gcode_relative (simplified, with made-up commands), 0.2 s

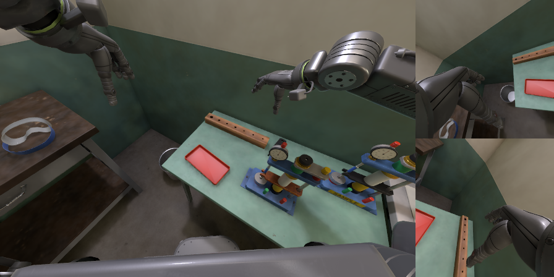R 487 -201 390, 21 2 -98, 87 45 20, 81, tips 13 -10 103, 18 89 104, 3 90 105, -11 90 102, -24 88 86. L 407 161 492, 0 0 -100, -100 0 0, 81, tips 13 10 103, 18 -89 104, 3 -90 105, -11 -90 102, -24 -88 86. Base. Head -3 50. Camera 130 -4 644, 64 -3 -77, -5 -100 0

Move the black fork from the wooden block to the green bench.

T1 G91 G1 X-13.3 Y3.7 Z-3.4 A-0.6 B5.4 C-2.8 S80.6
T2 G91 G1 X-0.2 Y0.3 Z0.0
